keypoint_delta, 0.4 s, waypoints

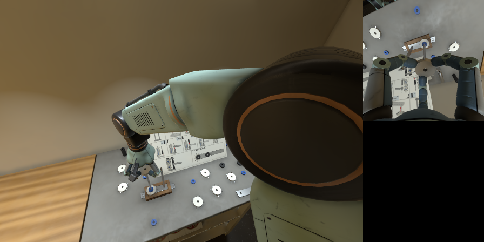R -135 485 291, 0 100 -1, -86 1 50, 34, tips 0 -23 131, 24 12 132, -24 12 132. Base. Camera 1534, 0 63 78, 100 0 0

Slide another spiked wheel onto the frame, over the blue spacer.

R500529499487501509512501494t500505497i489495495m511495495 B500500500
